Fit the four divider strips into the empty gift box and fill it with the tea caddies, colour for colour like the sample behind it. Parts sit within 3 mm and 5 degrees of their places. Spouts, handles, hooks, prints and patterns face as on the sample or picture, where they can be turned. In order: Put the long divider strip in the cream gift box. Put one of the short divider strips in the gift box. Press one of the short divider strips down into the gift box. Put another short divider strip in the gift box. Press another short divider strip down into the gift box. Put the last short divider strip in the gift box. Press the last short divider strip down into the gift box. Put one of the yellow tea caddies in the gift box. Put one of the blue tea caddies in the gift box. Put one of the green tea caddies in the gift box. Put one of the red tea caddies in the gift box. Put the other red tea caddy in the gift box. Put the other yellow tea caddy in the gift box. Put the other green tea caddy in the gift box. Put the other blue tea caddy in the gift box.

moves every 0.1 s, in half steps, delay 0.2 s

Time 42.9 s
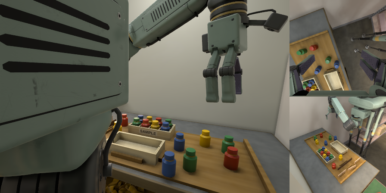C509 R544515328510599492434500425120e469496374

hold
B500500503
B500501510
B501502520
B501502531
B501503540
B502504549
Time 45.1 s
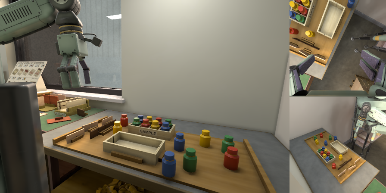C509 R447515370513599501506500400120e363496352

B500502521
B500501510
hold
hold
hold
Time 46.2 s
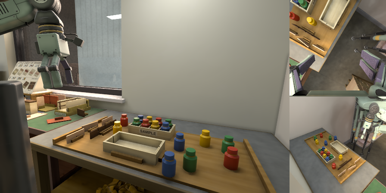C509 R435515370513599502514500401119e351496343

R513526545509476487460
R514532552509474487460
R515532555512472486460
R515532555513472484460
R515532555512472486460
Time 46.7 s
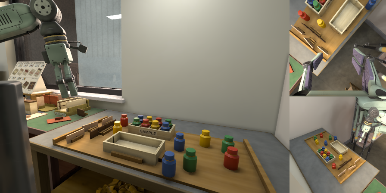C509 R438521380520597511532504405080e349499342

R516532557512470486466
R516532557513470484500
R516532557514470485500
R515532555512472486500
R516532556513472484500
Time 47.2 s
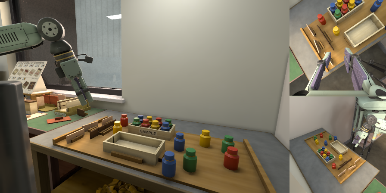C509 R442530395528592528557507418035e348503342

R515532555513470484500
R516534557513470484500
R516534556512472486500
R514540556512470486500e510516521
R515546555512470486500e510524525
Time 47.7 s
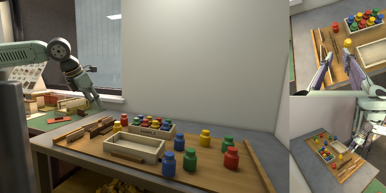C509 R446539411530584545578506438028e348506344

R513554549512474486500
R511558539510478489500
R507552526507486495500
R503538511504494497500
R501520503
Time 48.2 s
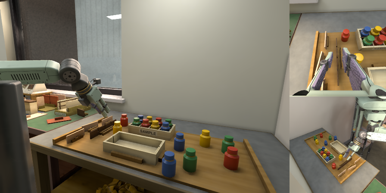C509 R450552424526576560591500459028e351512351

hold
hold
R497514501
R497526501
R497532501
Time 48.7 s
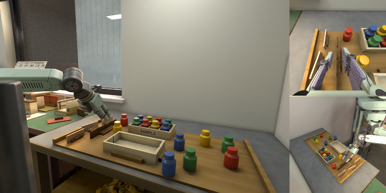C509 R450557426526574562592500462028e351515352

R500530500
R500528500
R501524498500500500472
R500516500
R500510500
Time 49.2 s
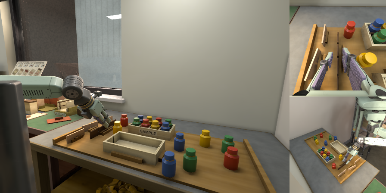C509 R450565426526574562592500462028e351519353

hold
hold
hold
hold
hold
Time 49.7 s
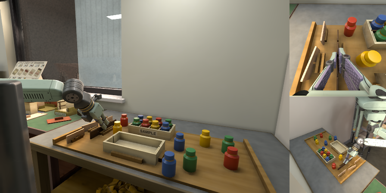C509 R450567426526574562592500462005e351520353

hold
R500482500
R500460500
R504438497500504500500
R509428491500508500500
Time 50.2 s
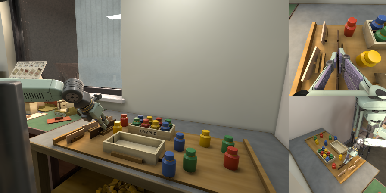C509 R450566426526574562592500462004e351520353

R515432483500516500500
R523448478500526500500
R529468474500532500500
R533480470500536500500
R535492466500538500500
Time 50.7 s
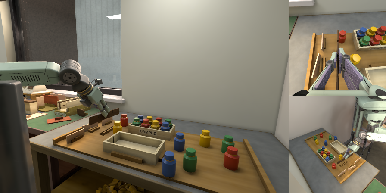C509 R453550423533574558587500451004e350513351

R533500465500538500500
R532504467498538499500
R533502465498538499500
R533502465501538498500
R535502466500538500500
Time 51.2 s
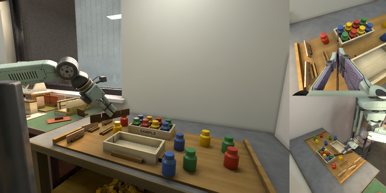C509 R462547414551575543565500424004e350518351

R535502466498538499500
R533502465498538499500
R532502465500538500500
R531502466500536500500
R532504467500536500500
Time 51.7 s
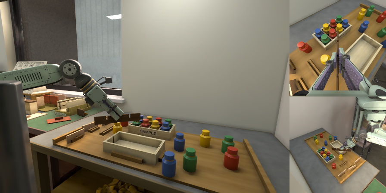C509 R471548404563574522534499406004e352526356

R533504465500538500500
R532502465500538500500
R532502465500538500500
R532506467500536500500
R532510467498536499500
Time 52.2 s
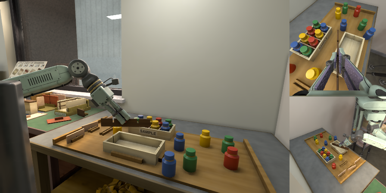C509 R480548394567574499499500400004e360532363

R529516470500532500500
R523522473500528500500
R516526481500520500500
R509528491500512500500
R504518497
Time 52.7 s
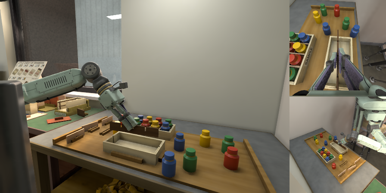C509 R488552386563574478468500405004e369537370

hold
hold
hold
R500506500
R500510500
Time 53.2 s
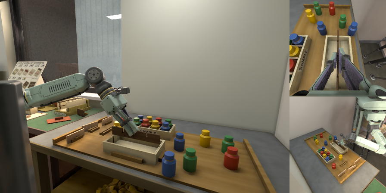C509 R489556385562574475463500407004e371539370

R500512500499502502500
R500512500
R500516500500500500500
R500518500
R500522500
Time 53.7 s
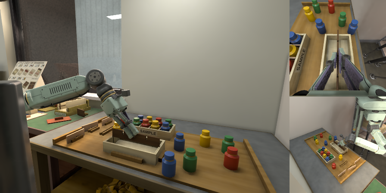C509 R489559385561575474462499408004e371540371

R500524500
R500524500
R500520500
R500514500
R498508499500500500514
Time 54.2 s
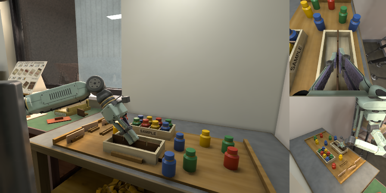C509 R489565385562574474462499407004e370543370

R498504499
R500502500
hold
hold
hold
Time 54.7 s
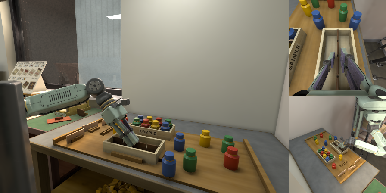C509 R489566384562574474462499407020e370545369

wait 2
R499484502500500500508
R497468501500498500500
R487464503500490500500
R475468505500482500500
R463476510500474500500
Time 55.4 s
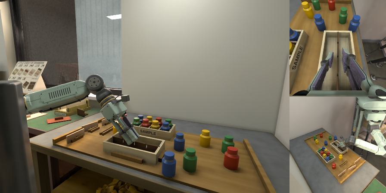C509 R489562385562574475464499407028e370543370

R455484513500470500500
R452488514500466500500
R451492513500464500500
R452496514500466500500
R452498514500466500500
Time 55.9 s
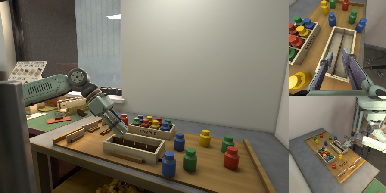C509 R478557388566574493491499400028e358538361

R450498515500464500500
R451496513500466500500
R448498514500466500500
R450498515500464500500
R450498515500464500500
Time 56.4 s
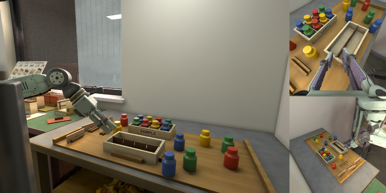C509 R464556392565574515523500403028e346535348

R451496513500464500500
R449498512499464502500
R448498514499466502500e482486461
R450496515500466500500
R451496513500466500500
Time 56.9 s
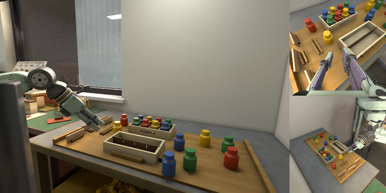C509 R450555395556575536555499416028e337529335

R451498513502464501500
R448498514502464501500
R448500514500464500500
R451500513500466500500
R454504510499468502500
